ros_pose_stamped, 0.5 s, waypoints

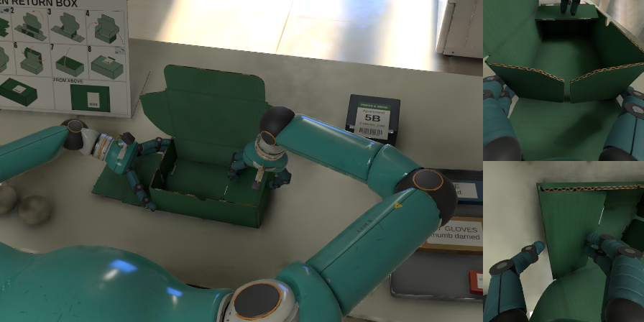R 539 -100 77, 20 27 -94, -5 96 26, 62, tips 0 -39 145, 12 43 146, -12 38 147. L 549 115 25, 2 -91 -42, -100 1 -7, 126, tips 0 91 134, 12 -85 139, -12 -80 141. Base. Camera -245 -333 1061, 63 21 -75, 25 -97 -6
right_pose: {position: {x: 0.5389, y: -0.0997, z: 0.0771}, orientation: {x: -0.009, y: 0.986, z: 0.135, w: 0.101}}
right_gripper: {position: 0.0623}
right_thumb: {thumb_x: 0.0000, thumb_y: -0.0388, thumb_z: 0.1454}
right_index: {index_x: 0.0115, index_y: 0.0427, index_z: 0.1464}
right_middle: {middle_x: -0.0115, middle_y: 0.0384, middle_z: 0.1467}
left_pose: {position: {x: 0.5493, y: 0.1153, z: 0.0247}, orientation: {x: 0.579, y: -0.611, z: 0.400, w: 0.362}}
left_gripper: {position: 0.1261}
left_thumb: {thumb_x: 0.0000, thumb_y: 0.0914, thumb_z: 0.1343}
left_index: {index_x: 0.0115, index_y: -0.0845, index_z: 0.1386}
left_middle: {middle_x: -0.0115, middle_y: -0.0803, middle_z: 0.1414}
base: {forward: 0.0000, left: 0.0000, turn_left: 0.000}

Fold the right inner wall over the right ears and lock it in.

right_pose: {position: {x: 0.5384, y: -0.0948, z: 0.0585}, orientation: {x: -0.003, y: 0.994, z: 0.032, w: 0.103}}
right_gripper: {position: 0.0101}
right_thumb: {thumb_x: 0.0000, thumb_y: -0.0109, thumb_z: 0.1391}
right_index: {index_x: 0.0115, index_y: 0.0225, index_z: 0.1438}
right_middle: {middle_x: -0.0115, middle_y: 0.0152, middle_z: 0.1423}
left_pose: {position: {x: 0.5486, y: 0.1147, z: 0.0220}, orientation: {x: 0.584, y: -0.607, z: 0.394, w: 0.368}}
left_thumb: {thumb_x: 0.0000, thumb_y: 0.0720, thumb_z: 0.1436}
left_index: {index_x: 0.0115, index_y: -0.0800, index_z: 0.1406}
left_middle: {middle_x: -0.0115, middle_y: -0.0508, middle_z: 0.1493}
